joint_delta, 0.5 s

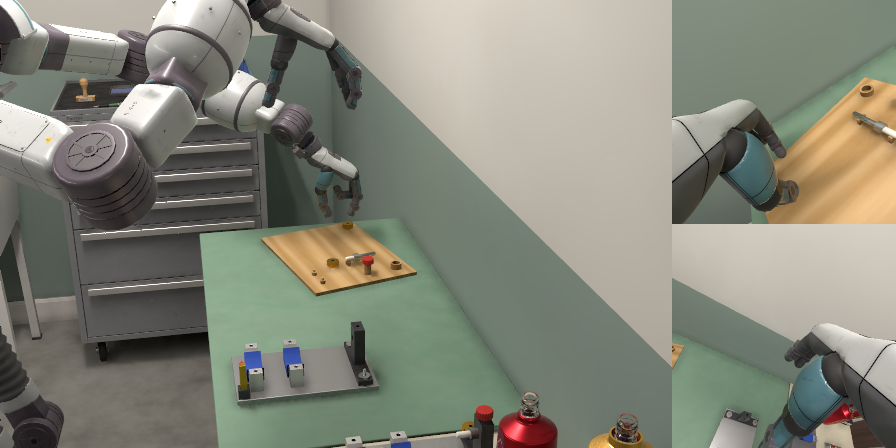R joints 89 37 -50 110 54 -105 54, 700 -122 524, 0 0 -100, 100 0 0, 119, tips 21 -14 152, 30 130 154, 6 130 155. L joints 75 61 -84 84 49 -44 50, 769 466 88, -1 1 -100, -99 -16 1, 23, tips 21 -28 153, 22 -88 155, 9 -55 93. Torso joints 545. Camera 699 -1644 892, 3 93 -37, 100 -3 -2

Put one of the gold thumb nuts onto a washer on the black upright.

R499500500499500500500500 L496491495398575567391501t500500500i500500500m500501499
